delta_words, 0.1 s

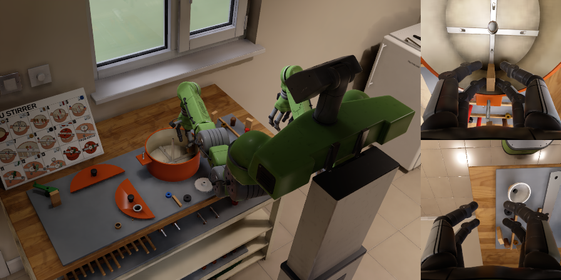R 395 1209 1528, 0 100 0, -82 0 -57, 44, tips 18 -30 147, 18 30 146, -18 30 146, -18 -30 146. L -12 1260 1441, 1 100 -2, -58 2 81, 31, tips 18 23 146, 18 -23 147, -18 -13 149, -18 14 148. Base. Camera 1367, 4 65 76, 100 -7 0

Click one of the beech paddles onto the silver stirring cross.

R near 1 open 1t500500500i500500499m500500499r500500499 L down 12 tipaway 0 open 1t500500500i500500499m500514495r500486495 B500500500
